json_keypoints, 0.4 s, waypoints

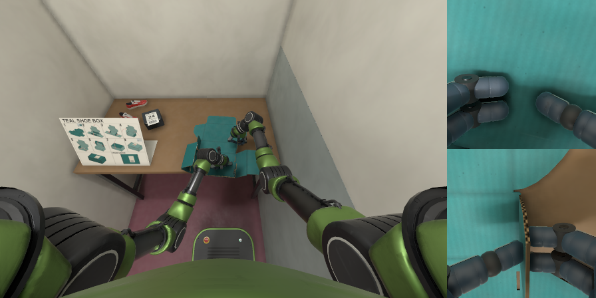R 665 -87 51, 4 -1 -100, 0 -100 1, 0, tips 0 -5 128, 12 10 131, -12 9 129. L 525 18 6, 21 4 -98, 8 -100 -2, 22, tips 0 21 130, 12 -19 131, -12 -17 131. Base. Head 0 57. Camera 102 0 857, 54 0 -84, 0 -100 0
{"right": {"points": [660.8, -85.9, 170.6, 665.1, -76.5, 50.6, 665.0, -96.5, 50.7], "thumb": [0.0, -4.6, 127.9], "index": [11.5, 10.4, 130.5], "middle": [-11.5, 8.8, 128.8]}, "left": {"points": [499.2, 13.1, 122.9, 526.6, -2.6, 5.2, 523.2, 38.8, 6.2], "thumb": [0.0, 20.6, 129.7], "index": [11.5, -18.8, 130.7], "middle": [-11.5, -17.4, 131.0]}, "base": [0.0, 0.0, 0.000], "head": [0.000, 0.996]}

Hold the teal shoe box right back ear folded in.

{"right": {"points": [659.7, -86.7, 168.2, 664.8, -75.9, 48.3, 664.8, -96.5, 48.3], "thumb": [0.0, 9.2, 117.1], "index": [11.5, -4.9, 120.5], "middle": [-11.5, -1.9, 123.8]}, "left": {"points": [498.3, -10.8, 116.7, 526.4, -29.6, -0.8, 523.0, 16.7, 0.2], "thumb": [0.0, 24.1, 131.3], "index": [11.5, -18.5, 130.3], "middle": [-11.5, -19.8, 133.2]}, "base": [-0.1, 0.0, 0.000]}
